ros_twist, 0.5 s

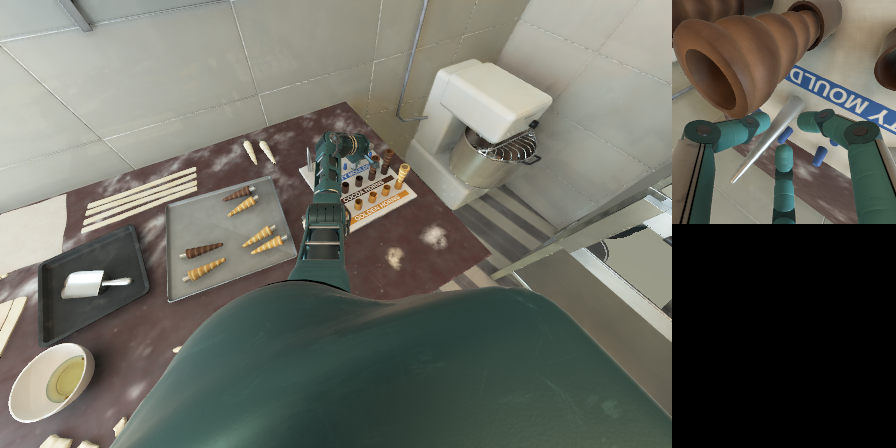R 633 -422 858, 41 -42 -81, 29 90 -32, 31, tips 0 -24 152, 20 12 152, -21 12 152. Base. Camera 89 -32 1472, 44 -24 -86, -48 -88 0

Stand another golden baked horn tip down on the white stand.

twist: {linear: {x: -0.023, y: 0.032, z: 0.157}, angular: {x: 0.01, y: 0.01, z: -0.01}}
gripper: {position: 0.031}
thumb: {thumb_x: 0.000, thumb_y: 0.000, thumb_z: 0.000}
index: {index_x: 0.000, index_y: 0.000, index_z: 0.000}
middle: {middle_x: 0.000, middle_y: 0.000, middle_z: 0.000}
cmd_vel: {linear: {x: 0.000, y: 0.000}, angular: {z: 0.000}}
